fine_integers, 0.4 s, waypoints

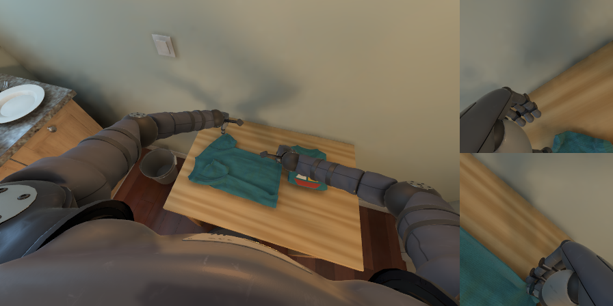R 542 -132 813, 0 0 -100, 100 -3 0, 0, tips 15 41 125, 22 52 126, 4 50 127, -13 47 122, -27 49 109. L 661 167 830, 0 0 -100, -100 -5 0, 46, tips 15 -16 124, 21 -77 125, 4 -78 125, -12 -78 122, -27 -80 109. Camera 115 15 1565, 48 11 -87, 22 -98 0
54189,-13157,81284,22589,21826,62,0,1520,4101,12467,2200,5196,12602,408,5031,12696,-1253,4726,12182,-2731,4895,10896,66079,16651,83003,-22705,21668,50,4639,1499,-1613,12438,2107,-7734,12536,427,-7769,12501,-1211,-7808,12180,-2733,-7974,10933

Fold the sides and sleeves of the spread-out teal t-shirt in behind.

54160,-13149,81348,22555,21795,148,0,2102,8258,9930,1861,2842,11367,522,3531,11767,-1253,4720,12182,-2732,4958,10896,65015,16821,82203,-24848,19193,53,4693,1572,-1485,12421,2149,-7707,12515,431,-7775,12497,-1208,-7827,12183,-2776,-8034,10894
